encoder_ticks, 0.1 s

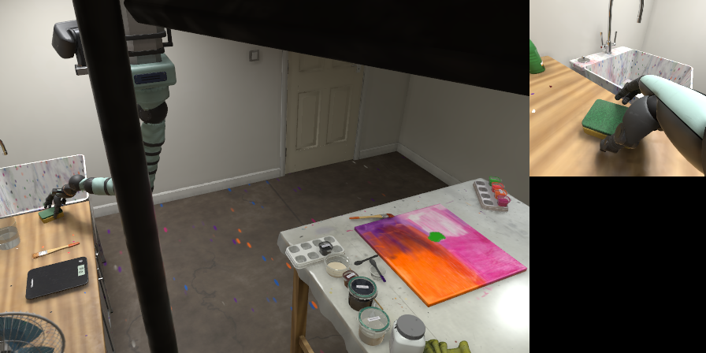R joints 37 10 81 3 -42 40, 488 -342 934, 48 11 -87, 33 -94 7, 80, tips 15 0 125, 25 94 126, 5 96 125, -11 40 65, -27 38 59. Torso joints 527. Base. Camera 184 1541 2085, -33 -79 -51, -92 39 0
2470,2165,2970,2078,1567,2503,80,15,0,125,25,94,126,5,96,125,-11,40,65,-27,38,59,527,0,0,2048

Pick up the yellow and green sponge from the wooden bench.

2467,2169,2944,2082,1591,2504,77,15,3,125,25,91,125,5,94,125,-11,40,65,-27,38,60,527,0,0,2048
